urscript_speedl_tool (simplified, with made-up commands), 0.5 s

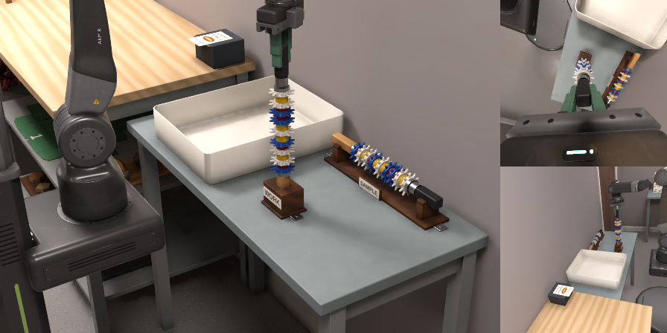R 44 613 1563, 0 100 0, 57 0 82, 24. Base. Camera 979, -2 49 87, 100 4 0

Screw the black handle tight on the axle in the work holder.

speedl(in_tool([0.001, -0.001, 0.001, 0.00, 0.00, 1.97]), a=5)
rq_move(224)
set_base([0.000, 0.000, 0.000])
